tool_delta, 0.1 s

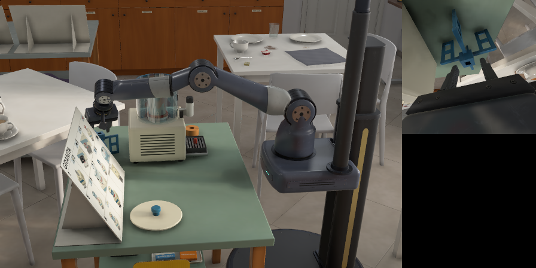R -371 839 1804, -22 87 45, -89 1 -45, 52. Base. Camera 951, 1 43 90, 100 -1 0

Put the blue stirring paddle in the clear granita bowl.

R506500511500500500500 B500500500
